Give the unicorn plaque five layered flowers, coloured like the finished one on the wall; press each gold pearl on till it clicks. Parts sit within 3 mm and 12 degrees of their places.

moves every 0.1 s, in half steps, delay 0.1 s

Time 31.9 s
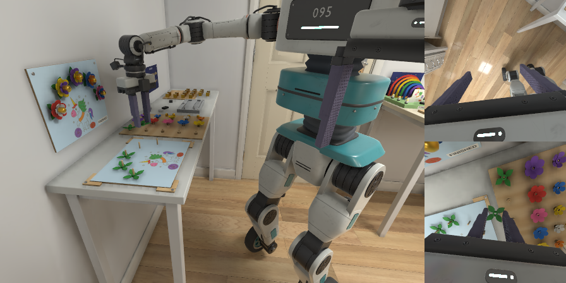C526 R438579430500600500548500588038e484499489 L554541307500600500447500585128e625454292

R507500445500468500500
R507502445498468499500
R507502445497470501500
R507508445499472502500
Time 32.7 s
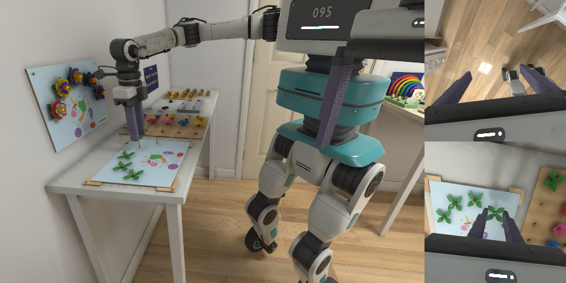C526 R441582407500600500511500599038e480502470 L554541307500600500447500585128e625454292

R499504497500500500500
R500500500
hold
R500500500
R500504500
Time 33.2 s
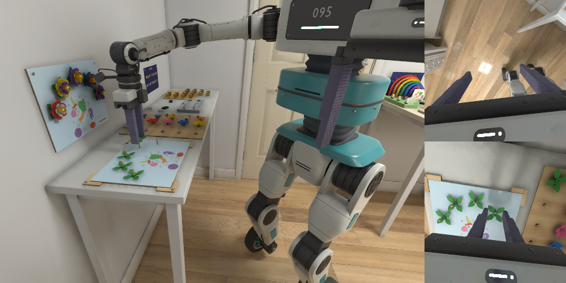C526 R441583407500600500511500599038e480502470 L554541307500600500447500585128e625454292

R500508500
R500512500
R500514500
R500520500
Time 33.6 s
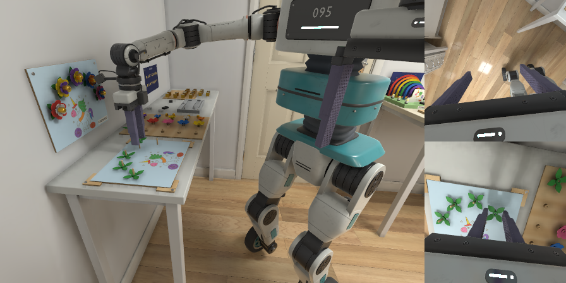C526 R441585407500600500511500599038e480503469 L554541307500600500447500585128e625454292

R500524500
R500522500
R500518500500500500508
R500510500
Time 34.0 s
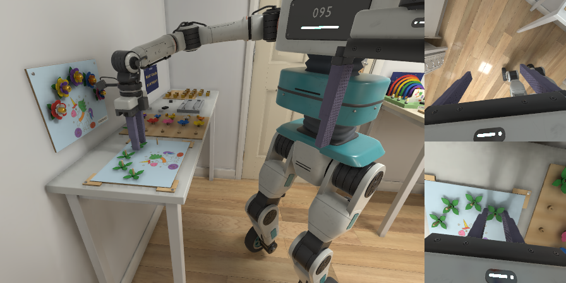C526 R441589407500600500511500599038e480505468 L554541307500600500447500585128e625454292

hold
R500500500
hold
hold
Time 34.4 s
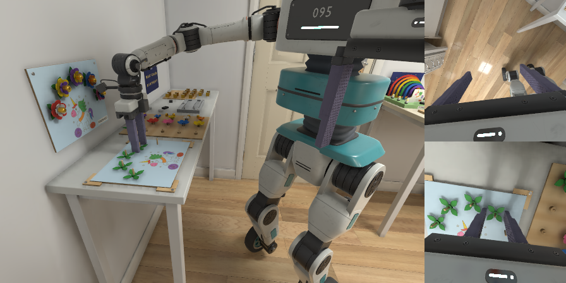C526 R441590407500600500511500599046e480505468 L554541307500600500447500585128e625454292

R500496500
R500482500
R498466503500498500519
R489450521499492502500
R475444546500486504500
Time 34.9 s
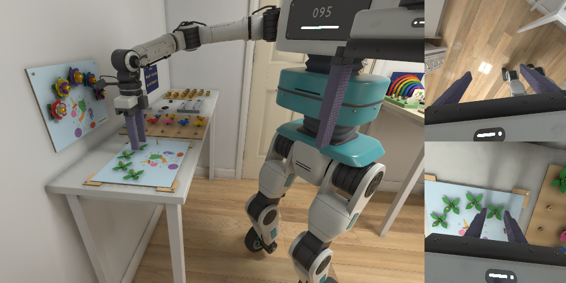C526 R441585408500600500509500600046e480502471 L554541307500600500447500585128e625454292

R462460571500478504500
R452484586500472504500
R447498594501470506500e512488551
R447502594500470507500
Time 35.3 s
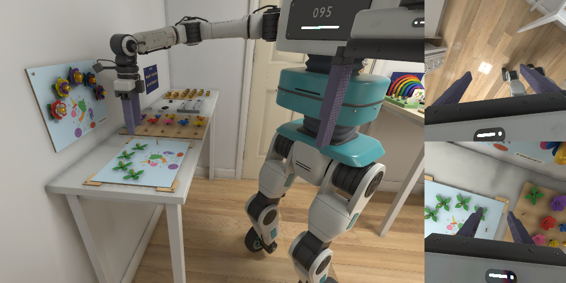C526 R432578424496600499491501600065e482499483 L554541307500600500447500585128e625454292

R449506591498472506500
R453514584498474506500
R468522558501484506500
R483526530
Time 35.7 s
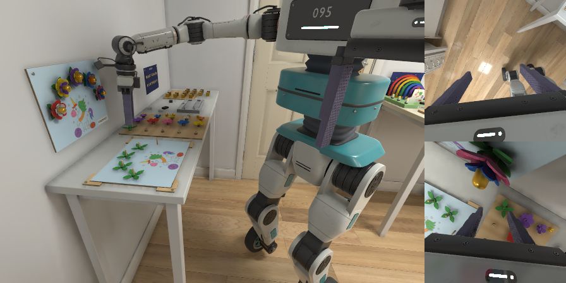C526 R422580441492600497473501596065e485499490 L554541307500600500447500585128e625454292

R494516510
R498506503500500500500
R500500500
hold
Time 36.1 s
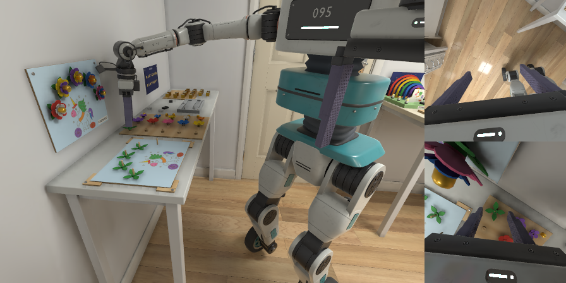C526 R420583445491600497471500596065e485501490 L554541307500600500447500585128e625454292

hold
hold
R500514500
R498526499
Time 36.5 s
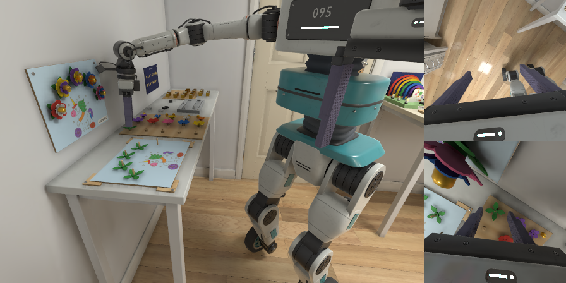C526 R420584445491600497471500596065e485501490 L554541307500600500447500585128e625454292

R498526499
R500518500
hold
R500502500
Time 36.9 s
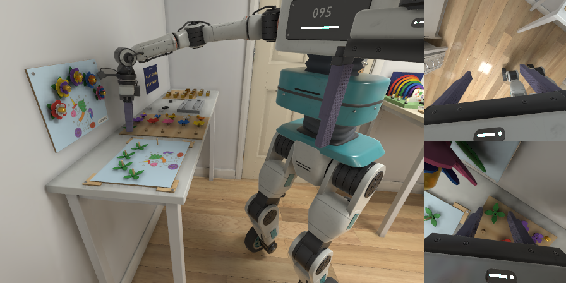C526 R420588445491600497471500596065e485503489 L554541307500600500447500585128e625454292

R498500499500502500491
hold
hold
hold
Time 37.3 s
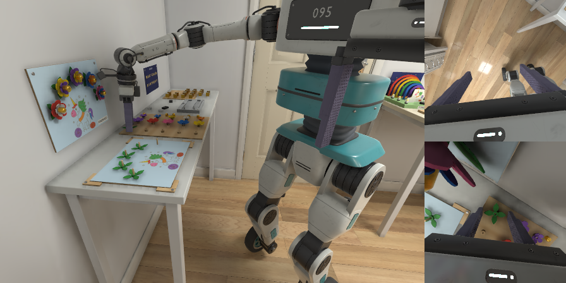C526 R419588445492600497472500596058e485503489 L554541307500600500447500585128e625454292

R501496498
R501482498
R505468496500498500500
R528456478500490500500
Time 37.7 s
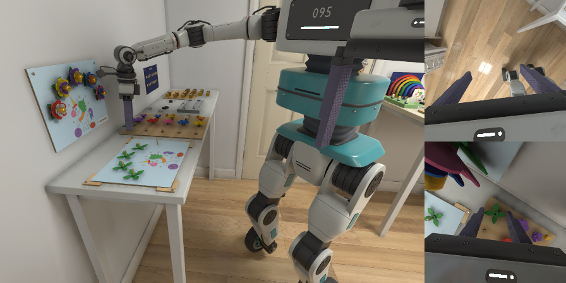C526 R420586445491600497472500596058e485502489 L554541307500600500447500585128e625454292

R553454455500480500500
R568470442501476498500
R577490433501474498500
R579498429500472500500
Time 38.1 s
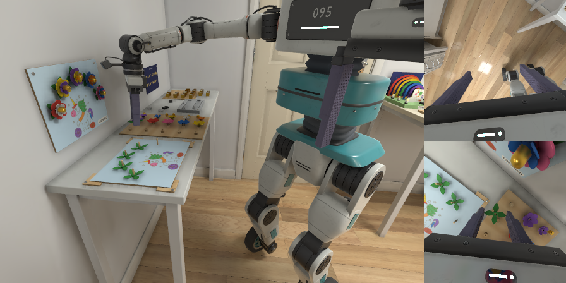C526 R432578434492600496458500591058e486499493 L554541307500600500447500585128e625454292

R580500430498472499500e495496490
R579506432499474497500e491496480
R572512437501478498500
R550522456500488500500
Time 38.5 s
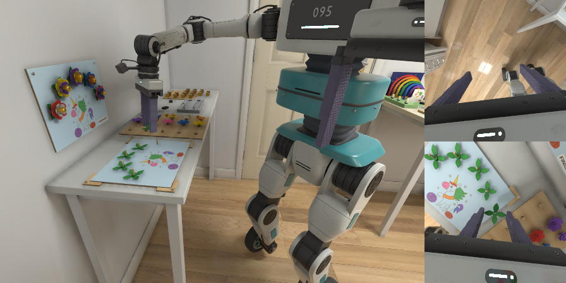C526 R449579419493600495440500580058e485498491 L554541307500600500447500585128e625454292

R527526477498496499500
R513516491
hold
hold
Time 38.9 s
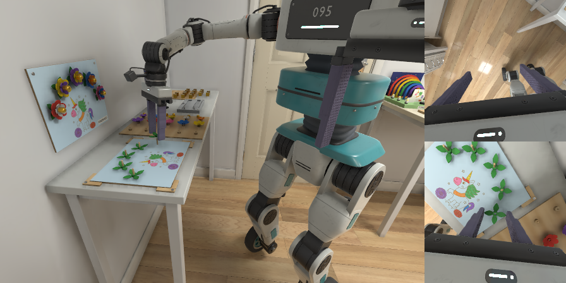C526 R455583415493600495437500578058e484500487 L554541307500600500447500585128e625454292

hold
R497504501
R498510499
R498512499
R500514500
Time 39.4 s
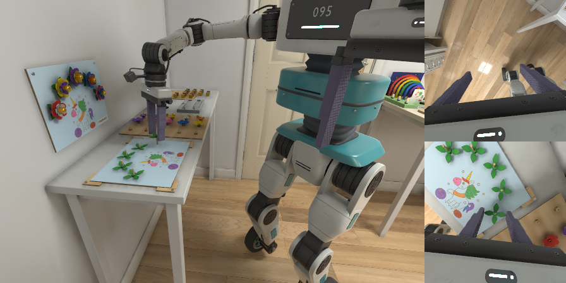C526 R454584414493600494437500578058e484501487 L554541307500600500447500585128e625454292

R500520500
R500524500
R500522500
R500518500500500500507
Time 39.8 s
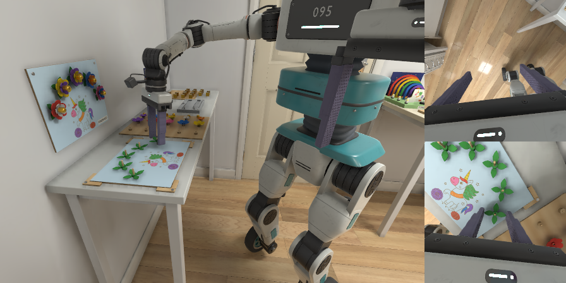C526 R454588414493600494437500578058e484502486 L554541307500600500447500585128e625454292

R499510502
hold
R500500500
R500498500
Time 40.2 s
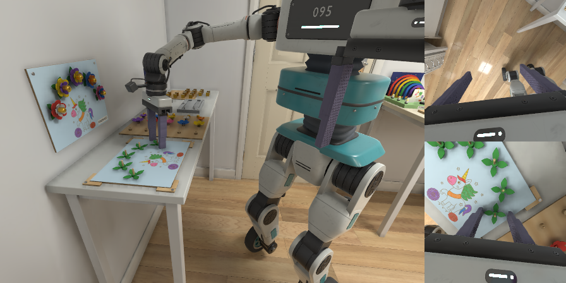C526 R454590414493600494437500578065e484503486 L554541307500600500447500585128e625454292

R500486500
R498468503500500500488
R494450520500506500500
R488442540501514498500
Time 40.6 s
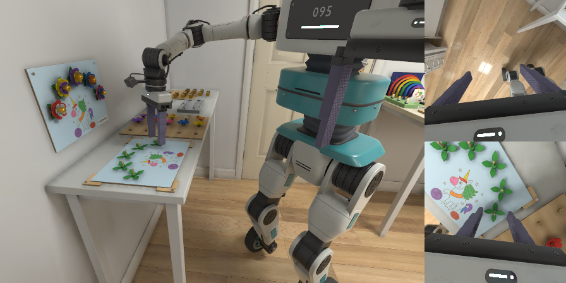C526 R454584416493600494439500579065e485501489 L554541307500600500447500585128e625454292

R478458567502522497500
R473482587503528495500
R468496594502530494500
R467500595502532494500
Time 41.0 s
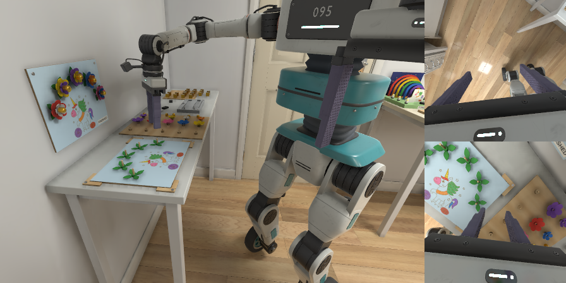C526 R448578434496600497455501590053e489498499 L554541307500600500447500585128e625454292

R469500596503532495500
R469502596503532495500
R469508592503530495500
R473516583502524497500
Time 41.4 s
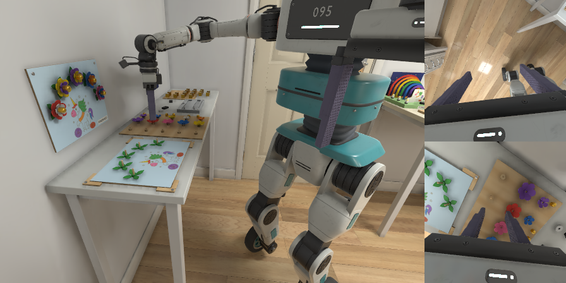C526 R441579455499600499478501598053e494497507 L554541307500600500447500585128e625454292

R482524557501514498500
R491526530
R496516509
R499504502502500501500
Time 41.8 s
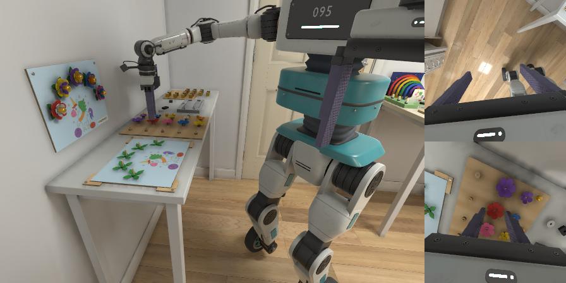C526 R438583463500600499485501599053e496498509 L554541307500600500447500585128e625454292

hold
hold
hold
hold
R499512497
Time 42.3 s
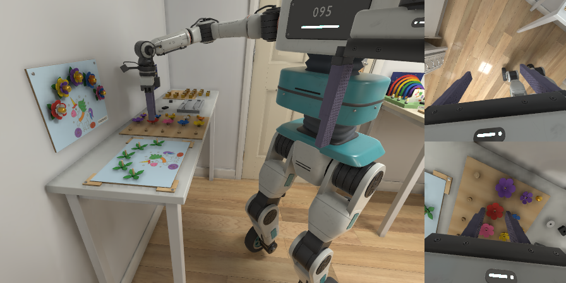C526 R438583463500600500485500599053e496498509 L554541307500600500447500585128e625454292

R499524497
R500524500
R500516500
R500508500
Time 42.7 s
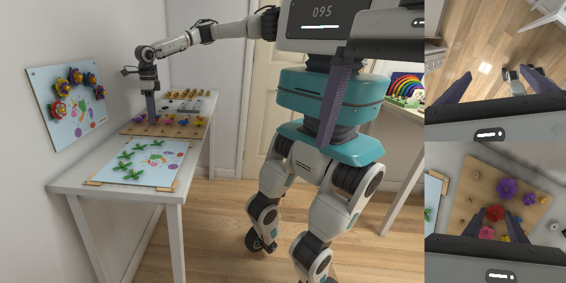C526 R438588463500600500485500599053e495499508 L554541307500600500447500585128e625454292

hold
hold
R500500500500500500497
R500500500500500500496
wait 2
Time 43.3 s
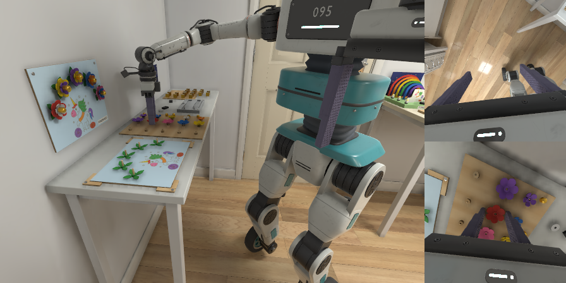C526 R438588463500600500485500599053e495500508 L554541307500600500447500585128e625454292

R500500500500500500497
hold
R500498500
R500486500500500500497
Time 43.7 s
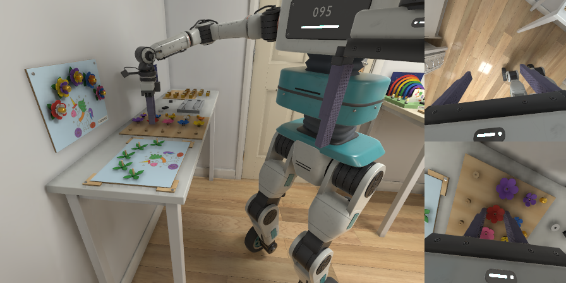C526 R438588463500600500485500599046e495500508 L554541307500600500447500585128e625454292

R500470496
R503454473e495482497
R506446447500500500497
R509460423
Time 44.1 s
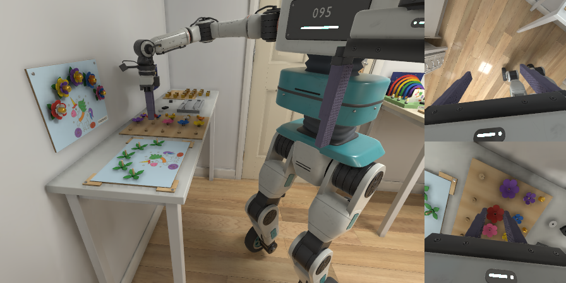C526 R439579457500600500485500599043e494497506 L554541307500600500447500585128e625454292

R511482409
R511496402501500498497
R511500398
R513500399
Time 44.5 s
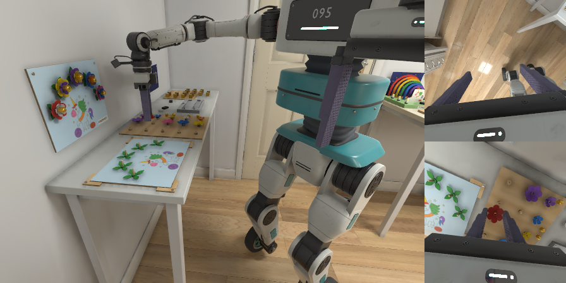C526 R441576436500600500485500599040e487497494 L554541307500600500447500585128e625454292

R512500401499500502497
R512500401
R512500401
R512500401498500499497
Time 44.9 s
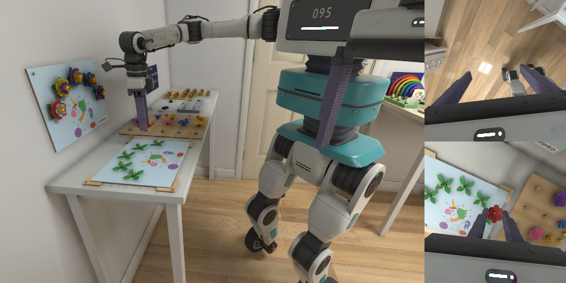C526 R444576413500600500485500599038e481499478 L554541307500600500447500585128e625454292

R512500401498500499496
R512500401499500502508
R512500401499500502508e496494410
R509500401e502494404
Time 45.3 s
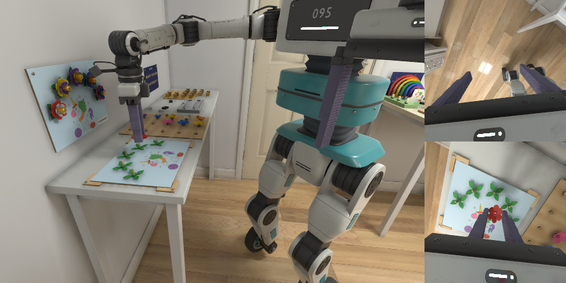C526 R447577391500600500485500599035e479499458 L554541307500600500447500585128e625454292

R509500401e511504405
R511510405
R511520417
R507526445
